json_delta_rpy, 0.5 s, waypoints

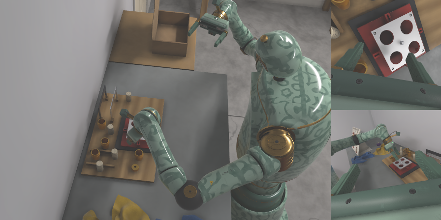R 371 -235 326, 39 91 -12, 92 -39 -1, 110. L 565 114 86, 22 -36 -91, -57 -80 19, 85. Camera 392 960 1234, 6 -65 -75, -99 -15 6

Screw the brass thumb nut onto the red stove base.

{"right": {"position": {"x": 0.0, "y": 0.1, "z": 0.1}}, "left": {"position": {"x": -1.5, "y": 32.7, "z": -1.2}, "rotation": {"roll": 3.9, "pitch": 6.9, "yaw": 24.5}, "grip": 0.67}}
